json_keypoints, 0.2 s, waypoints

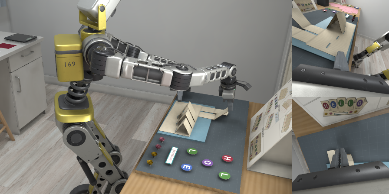R 643 -195 90, 27 10 -96, -51 -83 -23, 4. L 476 29 40, -31 -84 -44, -94 35 -1, 0. Base. Camera -120 -1441 817, 24 86 -44, 97 -26 3
{"right": {"points": [610.3, -206.5, 205.1, 648.9, -184.9, 92.9, 636.7, -204.9, 87.4]}, "left": {"points": [513.4, 130.3, 91.8, 466.9, 32.4, 39.4, 485.6, 25.4, 39.7]}, "base": [0.0, 0.0, 0.000]}

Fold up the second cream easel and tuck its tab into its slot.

{"right": {"points": [589.2, -205.6, 206.8, 625.9, -176.0, 95.7, 612.3, -198.1, 88.5]}, "left": {"points": [510.8, 130.8, 79.9, 464.5, 34.8, 23.9, 483.2, 27.8, 23.9]}, "base": [-0.1, 0.2, 0.000]}
